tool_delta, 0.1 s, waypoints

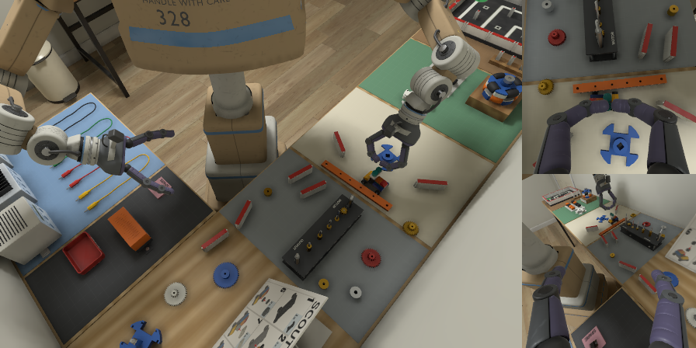R -266 626 425, 82 55 15, 8 16 -98, 126, tips 0 -74 146, 0 74 147. L 253 773 483, -37 87 -33, -67 0 74, 2, tips 0 11 128, 0 -8 128. Base. Camera 865, -7 85 52, 100 8 0

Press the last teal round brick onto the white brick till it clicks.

R500500500500500500500 L503500479500500501527t500512502i500483502 B500500500
